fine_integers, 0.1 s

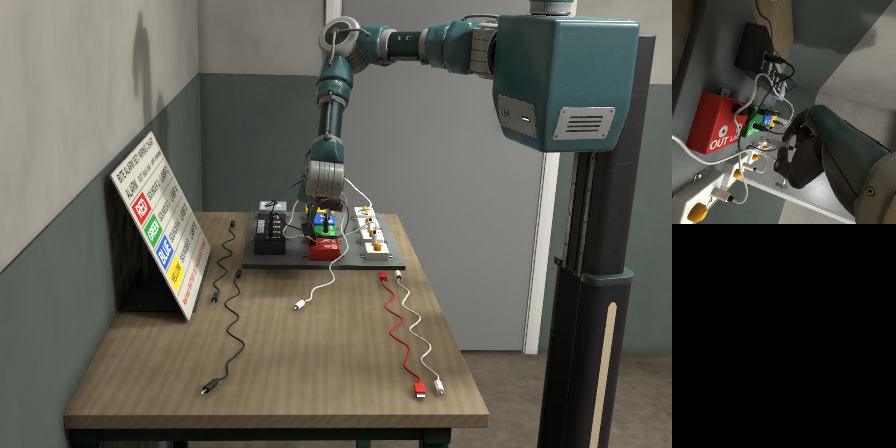R 320 -412 107, -69 -53 -50, 61 -79 0, 1, tips 18 35 106, 19 56 108, 6 45 63, -10 43 56, -22 42 51. Base. Camera 774 1261 591, -26 -92 -29, -97 26 3
31972,-41237,10702,23361,8002,-13549,73,1755,3463,10599,1854,5590,10809,638,4482,6270,-1006,4314,5623,-2209,4196,5129,0,0,0

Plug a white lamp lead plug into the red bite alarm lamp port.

32004,-41402,8360,23516,7746,-13711,0,1772,4029,10330,1950,5012,10516,635,4485,6263,-1033,4284,5633,-2175,4197,5123,-3,1,1
